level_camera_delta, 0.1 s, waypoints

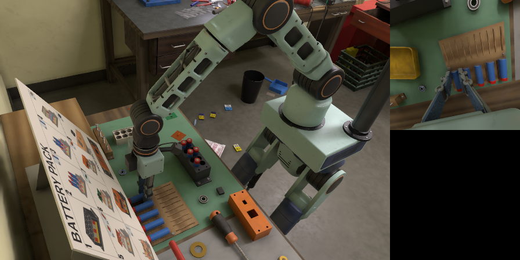R -63 766 564, -1 100 0, 51 0 -86, 20. Base. Camera 795, 7 67 74, 99 -11 0

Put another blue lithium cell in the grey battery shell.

R500500500500500500489 B500500500
